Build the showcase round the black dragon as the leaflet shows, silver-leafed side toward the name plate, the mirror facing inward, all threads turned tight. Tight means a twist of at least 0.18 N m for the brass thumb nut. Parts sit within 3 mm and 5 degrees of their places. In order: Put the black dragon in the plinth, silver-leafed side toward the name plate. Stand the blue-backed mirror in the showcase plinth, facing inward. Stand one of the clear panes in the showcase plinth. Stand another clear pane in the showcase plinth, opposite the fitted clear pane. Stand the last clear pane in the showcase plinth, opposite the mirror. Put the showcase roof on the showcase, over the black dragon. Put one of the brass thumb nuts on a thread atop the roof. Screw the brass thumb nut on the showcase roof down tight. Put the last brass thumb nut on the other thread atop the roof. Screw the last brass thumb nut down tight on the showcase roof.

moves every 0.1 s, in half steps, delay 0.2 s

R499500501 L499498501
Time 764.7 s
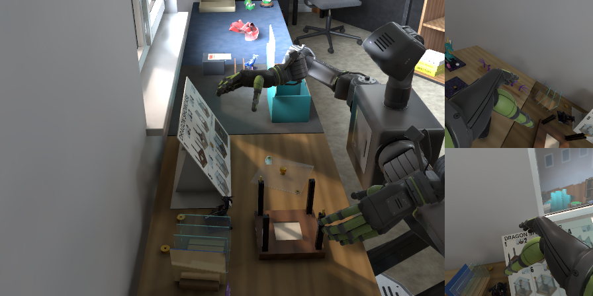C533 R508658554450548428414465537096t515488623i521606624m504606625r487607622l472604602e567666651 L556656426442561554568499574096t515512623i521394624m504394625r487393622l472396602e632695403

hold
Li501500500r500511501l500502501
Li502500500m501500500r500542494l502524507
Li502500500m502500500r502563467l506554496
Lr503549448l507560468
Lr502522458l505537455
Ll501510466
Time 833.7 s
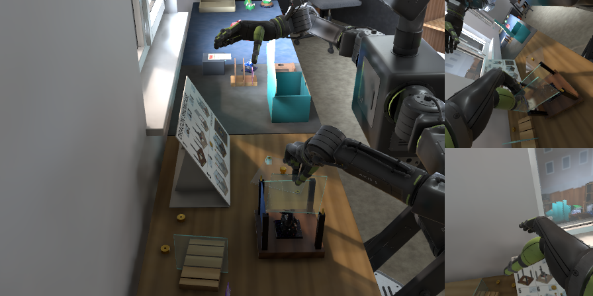C533 R507620554450548428414465537096t515488623i521606624m504606625r487607622l472604602e567628651 L543674474477597511500511401000t514458624i522447625m506447625r490458556l478458551e607633396

L503500500
L504498507
L506496503
L506498497
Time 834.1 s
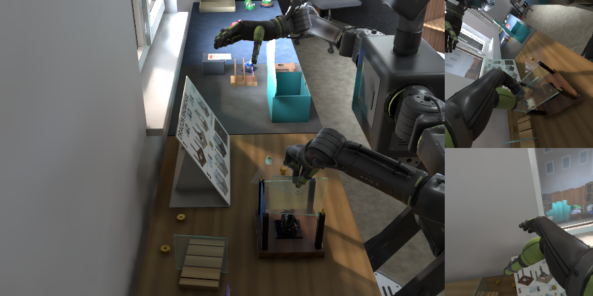C533 R507620554450548428414465537096t515488623i521606624m504606625r487607622l472604602e567628651 L543675473477597511500511401000t514458624i522447625m506447625r490457556l478458551e607633396

L504498501
L504498507
L504498501
L504498496
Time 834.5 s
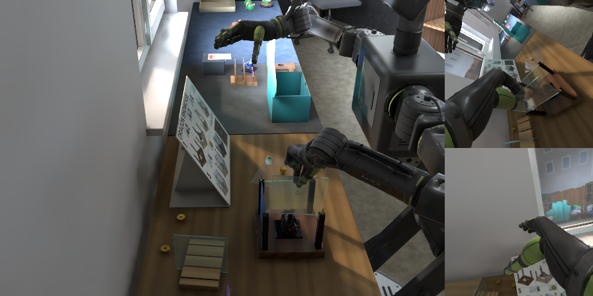C533 R507620554450548428414465537096t515488623i521606624m504606625r487607622l472604602e567628651 L544675473477597511500511401000t514458624i522447625m506447625r490457556l478458551e607633396

L504498498499500499500
L504500507500500497500
L503500503
L503500497
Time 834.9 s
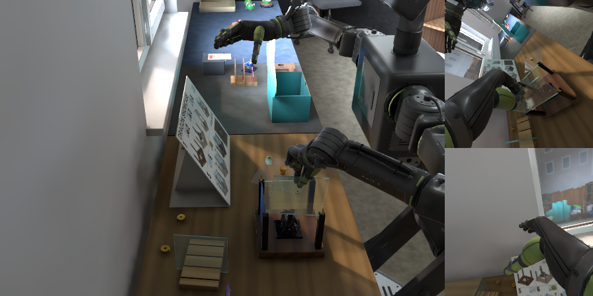C533 R507620554450548428414465537096t515488623i521606624m504606625r487607622l472604602e567628651 L544675473478597511500511401000t514458624i522447625m506447625r490457556l478458551e607633396

L503500500
L503500506500500497500
L500500503
L498500496t506460476
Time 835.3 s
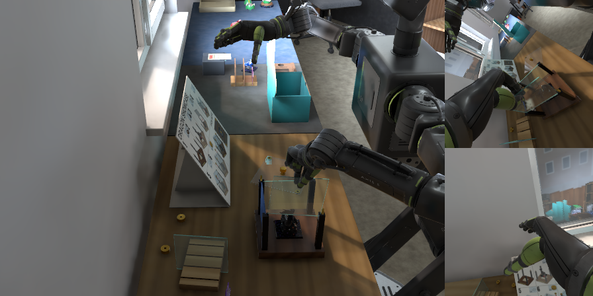C533 R507620554450548428414465537096t515488623i521606624m504606625r487607622l472604602e567628651 L544675473478597511500511401000t514458624i522447625m506447625r490457556l478458551e608633396

L501500499
L503498506
L502498504500500497500
L500500497
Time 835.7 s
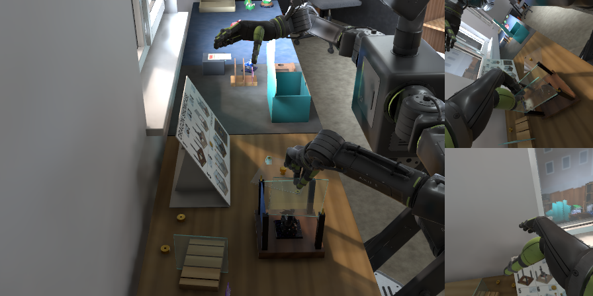C533 R507620554450548428414465537096t515488623i521606624m504606625r487607622l472604602e567628651 L544676473479597511500511401000t514458624i522447625m506447625r490457556l478458551e607633396

hold
L502500504
L502502507
L500504503500500497500
